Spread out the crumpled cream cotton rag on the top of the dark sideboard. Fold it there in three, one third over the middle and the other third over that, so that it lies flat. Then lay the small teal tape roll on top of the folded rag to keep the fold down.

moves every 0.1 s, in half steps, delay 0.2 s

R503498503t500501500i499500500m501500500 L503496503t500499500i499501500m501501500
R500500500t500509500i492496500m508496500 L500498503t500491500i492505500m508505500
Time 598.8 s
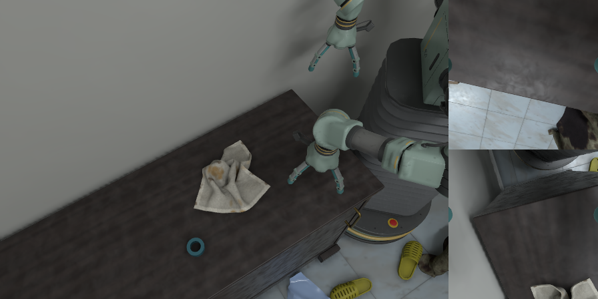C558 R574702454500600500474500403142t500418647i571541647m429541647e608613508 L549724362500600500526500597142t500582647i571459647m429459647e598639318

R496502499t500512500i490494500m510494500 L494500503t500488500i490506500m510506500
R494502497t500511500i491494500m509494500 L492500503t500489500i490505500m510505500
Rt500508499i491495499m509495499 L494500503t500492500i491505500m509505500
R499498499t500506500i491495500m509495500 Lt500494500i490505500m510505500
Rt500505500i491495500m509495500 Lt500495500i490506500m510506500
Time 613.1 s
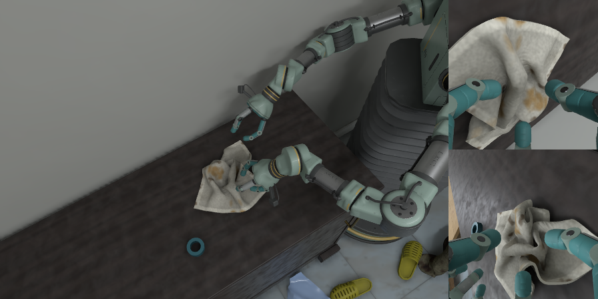C558 R491737412432556452546583532050t500467647i528516647m472516647e585705488 L496746366442581508437462432049t500533647i528483647m472483647e585688318

L522478512473508473500e458470540
L520474508474508476500e463468537
L519472506477508478500e465466535
L516470504479508481500
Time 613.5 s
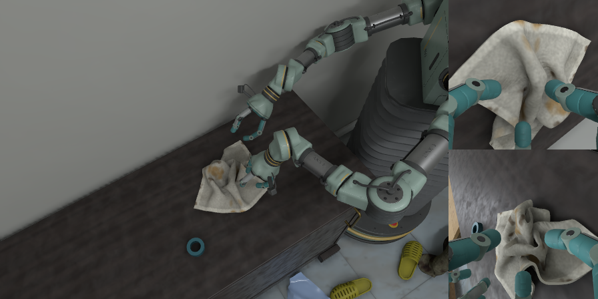C558 R491737412432556452546583532050t500467647i528516647m472516647e585704488 L500745369457590497428464441050t500533647i528483647m472483647e578683324

L514474502481508485500
L511474500484506488500
L510478501488504492500
L508484500493502493500
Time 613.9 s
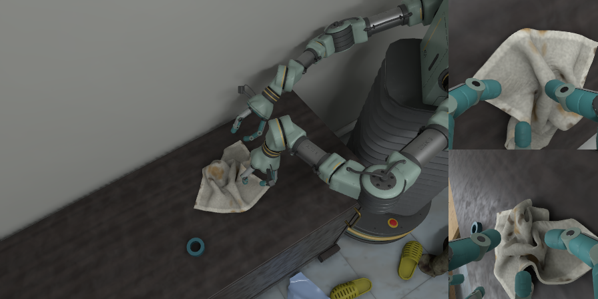C558 R492737412432556452546583532050t500467647i528516647m472516647e585705488 L502741369467594488421465449050t500533647i528483647m472483647e574678328

L507490501496502496500
hold
hold
L501496501
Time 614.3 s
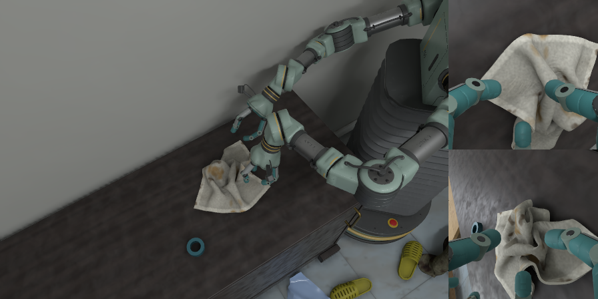C558 R492737412432556452546583532050t500467647i528516647m472516647e585705488 L503739369470594483419466452050t500533647i528483647m472483647e572676330

hold
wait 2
R504504501 L504504501
R504520501e500518492 L504518501e496520504
R504540501e500538492 L504540501e496540504
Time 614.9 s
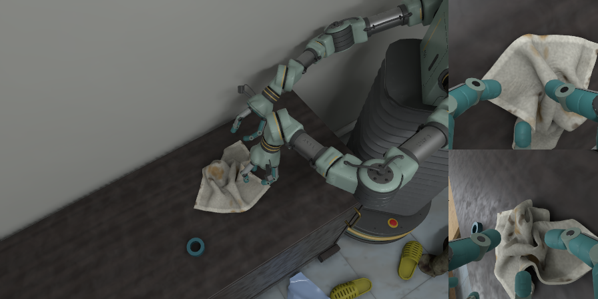C558 R492737412432556452546583532050t500467647i528516647m472516647e585705488 L503739369471594483419466453050t500533647i528483647m472483647e572676330

R506556503e501556493 L503556503e495558506
R504562501e502560491 L501562501e495564506
R504556501e501556493 L501556501e495560506
R504546501e498550493 L503546500e496554504
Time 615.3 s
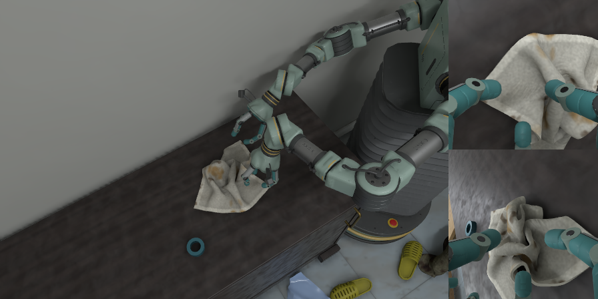C558 R492744412432556452546583532050t500467647i528516647m472516647e585710487 L504746369471594483419466453050t500533647i528483647m472483647e572680330

R506528503e497538494 L504530501e496542504
Re497520494
L503500503
R504496501
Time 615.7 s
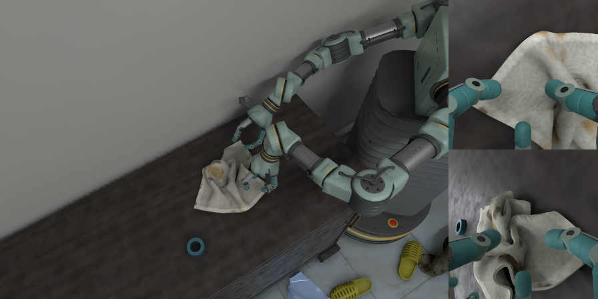C558 R492752412432556452546583532050t500467647i528516647m472516647e585719488 L504754369471594483419466453050t500533647i528483647m472483647e572689331

hold
hold
R504512501500502500500 L503512511499484501500
R504526501 L507524522497470503500
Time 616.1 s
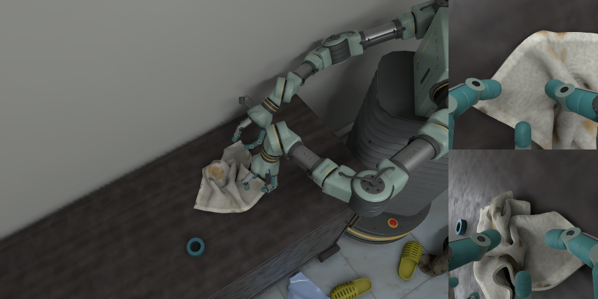C558 R492752412432556452546583532050t500467647i528516647m472516647e585720488 L504754369471594483419466453050t500533647i528483647m472483647e572690330

R503540503 L507538531496458504500
R503544503500502500500 L507542534496456504500
R503544503500502500500 L505542527496464504500
R504542501 L506538520497476503500
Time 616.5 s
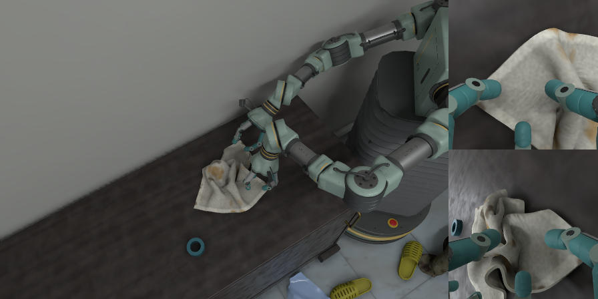C558 R491756413432556453546583532050t500467647i528516647m472516647e585721487 L504758372472593478427464441050t500533647i528483647m472483647e570691334

R506538503 L505534510499486501500
R506534503t500504500i496498500m504498500 L504530504t500496500i496503500m504503500
R506526503t500503499i497498499m503498499 L503522503t500496499i495503499m505503499
R506514503t500507498i492495497m508495497 L504512504t500497500i497502500m503502500
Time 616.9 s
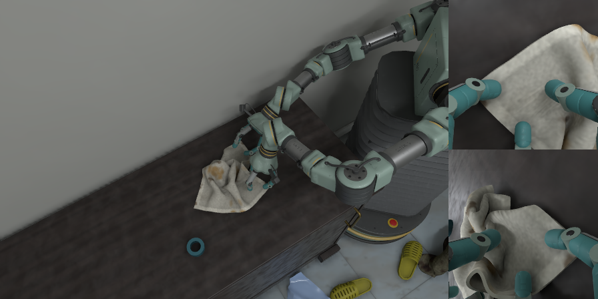C558 R491763413432556453546583532050t500467647i528516647m472516647e587724485 L505764374475593473437463432049t500533647i528483647m472483647e566693339

R507508504t500505500i496499500m504499500 Lt500498499i498501499m502501499
R507506504t500503501 L506504505t500494499i493503498m507503498
R507504504t500502501i499501502m502501502 Lt500495500i496501500m504501500
R507506504t500504500i497501501m503501501 L506502505t500493501i497500501
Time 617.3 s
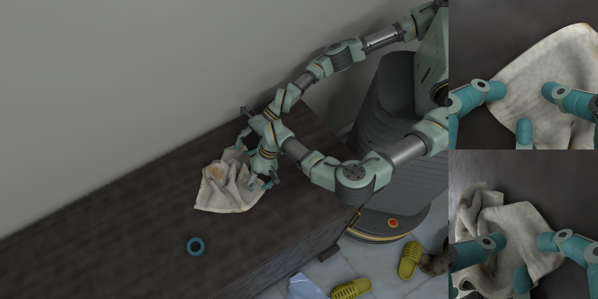C558 R492766413431556453546583531035t500473646i522511645m478511645e587726484 L505766375474593472437462432040t500528646i524487646m476487646e566695340

Rt500505500i496501501m503501501 L507502504t500497501i498500502m502500502
R506508505t500504500i496501501m504500501 L507502504t500496500i494502501m506502501
R506508505t500504501i496501501m504501501 L507504504t500495500i496500501m503501501
R506508505t500504500i495501500m505500500 L507504504t500495500i496501500m504501500
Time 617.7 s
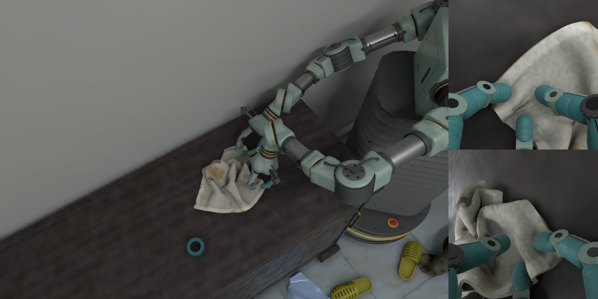C558 R492766413432556453546583531028t500478646i520508646m480509646e588726484 L505767375474593472437462432028t500522647i520490646m480490646e566695340

R506508505t500505500i495501500m505500500 Lt500495500i496501500m504501500
R506508505t500506500i495501501m505501501 L506504505t500495500i496501501
R506508505t500505500i496501501m504501501 Lt500495500i496500501m504500501
R507508504t500505500i496501501m504501501 L506502505t500495500i496500501m504500501
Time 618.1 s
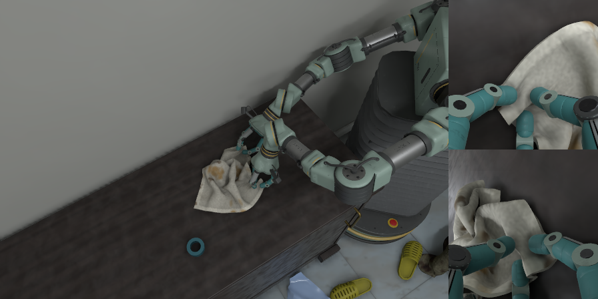C558 R492767413431556453546583531017t500483647i515505646m485505646e588727485 L506767376474593473437462432016t500516647i515494646m485494646e566695340

R507508504t500505500i495501501m505501501 L506504503t500495500i495500501m504500501
Rt500505500i495501501m505501501 L506504503t500495499i495501500m505501500
Rt500506500i495501501m506501501 L506504503t500494499i495501500m505501500
R504504504t500506499i493501500m507500500 L504502501t500493499i494501500m506501500
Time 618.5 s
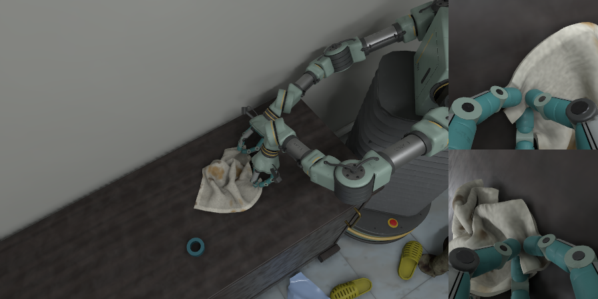C558 R493767413431556453546583531007t500489647i511502646m489502647e588727485 L506767376474593472437462432007t500511647i511496647m489496647e565695340

R503492503i492500499m508500499 L504490501t500497499i497499499m503499499
R503478503t500502499i491499499m505501499 L504476501t500490495i489504495m510504495
R503468503t500508497i490499496m510499496 L503468500t500485492i482508490m517508490
R503464503t500513494i484495491m517494491 L503462500t500483491i479511487m521510488
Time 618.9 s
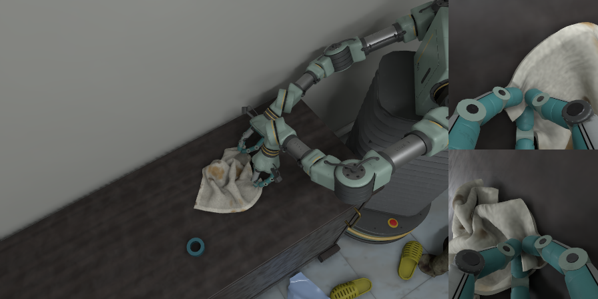C558 R493767414431556453546583531004t500490648i510502649m490502649e588728486 L506766377474593472437462432006t500510648i510496648m489496648e565695340

R507470501t500517491i479490486m523490486 L504470501
Rt500516491i478490485m523489485
hold
hold
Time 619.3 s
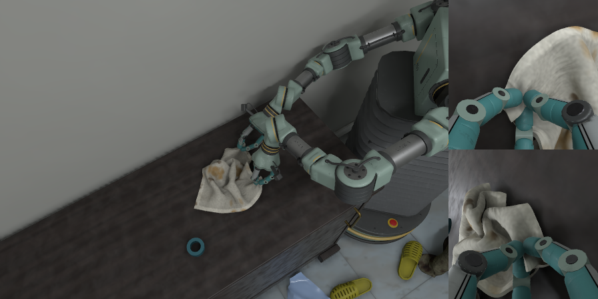C558 R493763414432556453546583532002t500493647i509503649m491503649e587726487 L507762376475593473437463432004t500509648i509496648m490496647e566692340

R503496503 L501496501
hold
hold
R504492501 L503490503
R504478501e500482492 L501478501e497482506
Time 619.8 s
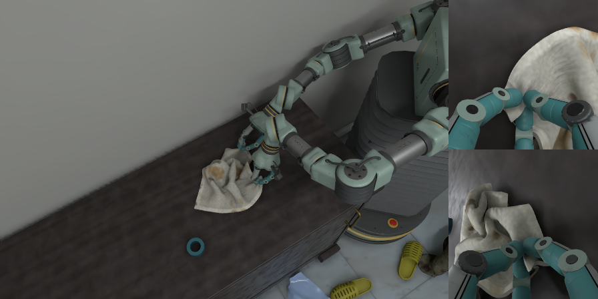C558 R493763414432556453547583532002t500493647i509503649m491503649e587726488 L506762376475593473437463432004t500509648i509496648m490496648e566692340

R504460501e500464492 L501460501e497464506
R504444501e501446493 L501446501e497448506
R506442503e501442493 L504444501e497448506
R506454503e500454492 L504454501e497460506
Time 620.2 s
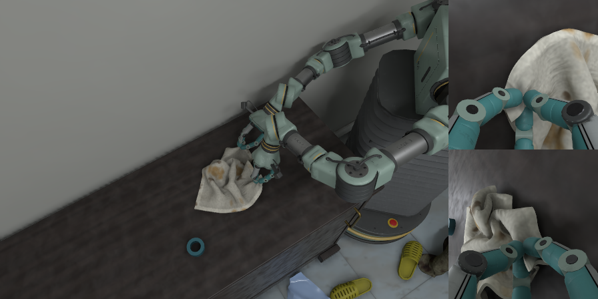C558 R493759414432556453547583532002t500493647i509503649m491503649e587724488 L506758376475593473437463432004t500509648i509496648m490496648e566689340

Re500474492
hold
hold
hold
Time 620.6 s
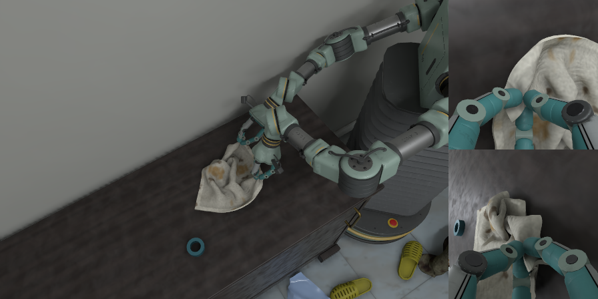C558 R493753414432556453546583532002t500493647i509503649m491503649e587716487 L507752376475593473437463432004t500509648i509496648m490496648e566682340

hold
hold
R504474504500502500500 L499474501499506501500
R502450507501504499500 L490452502497512506500
R500420511501506499500 L480422504496520507500
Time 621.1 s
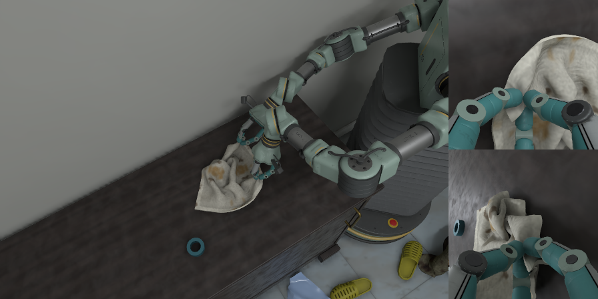C558 R493753414432556453547583532002t500493647i509503649m491503649e587716487 L506752377475593473437463432004t500509648i509496648m490496648e566682340

R501398514503508497500 L476404505496524510500
R501386517501510496500 L470388505496530510500
R501376517501510496500 L466382504495534512500
R499378518503510494500 L462382503493538513500
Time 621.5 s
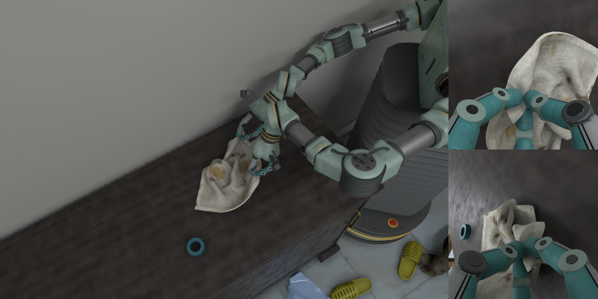C558 R493743415431557456548582531002t500493647i509503649m491503649e585712489 L503743377470591474433460438004t500509648i509496648m490496648e566678339

R498380520503512494500 L458384504492540514500
R499390521503512494500 L456392503494542516500
R499396521503512494500 L455398505494542516500
R499404521504512496500 L455404505494544516500
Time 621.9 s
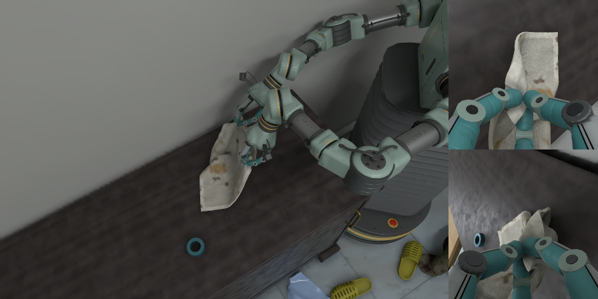C558 R492725418430560460552580529002t500493647i509503649m491503649e582700491 L497725377459588478425453453003t500509648i509496648m490496648e568672337

R498408523504512496500 L455410505494544516500
R498412523503514494500 L455414505494544516500
R498414523503514494500 L456416503494542516500
R499416521503512494500 L456418503494540516500
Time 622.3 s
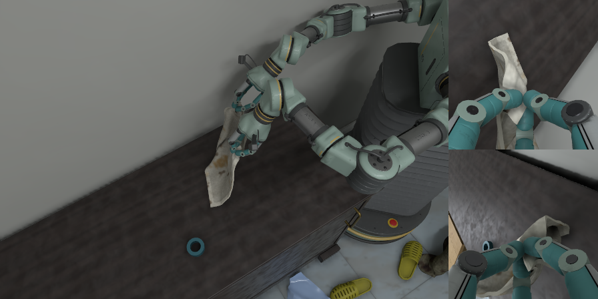C558 R491709421430563466556578527002t500493647i509503649m491503649e581690490 L489709378448584486420446474003t500509648i508496648m490496648e569669336

R499422521504512496500 L461422504495538514500
R499434518504510496500 L466434504495534512500
R501448514503508497500 L475448504496526510500
R502466510i478490486 L486466503496516507500
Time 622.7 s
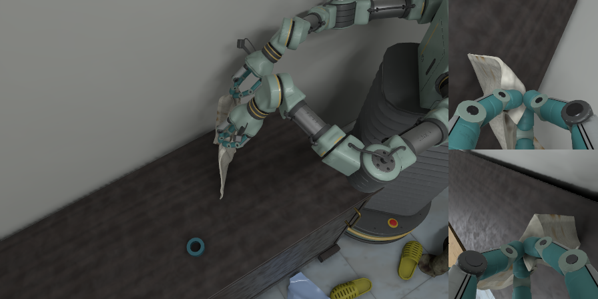C558 R490697425430565472561576524002t500493647i509503649m491503649e581679488 L481697379439579497421439493003t500508648i508495648m490496648e569668336

L494482503499508504500e497494506
hold
R506496503
hold
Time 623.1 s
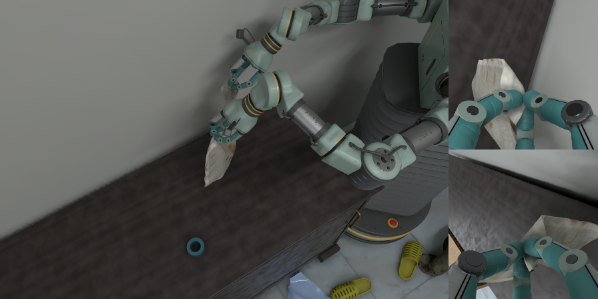C558 R490690426430567475563575522002t500493647i510503649m491503649e581674486 L477690379436577503423436504003t500508648i508495648m490497648e569667337

hold
hold
hold
hold
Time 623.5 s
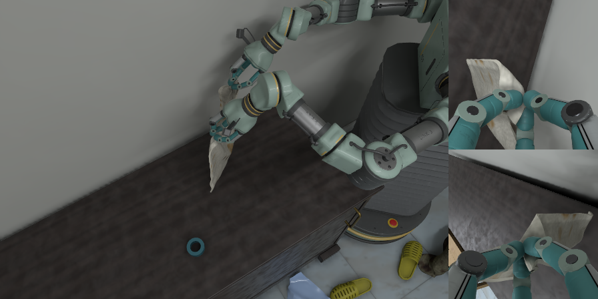C558 R490690426430567475563575522002t500493647i510503649m491503649e581674486 L477690379436577503424436504003t500508648i508495648m490497648e569666337

hold
hold
hold
hold
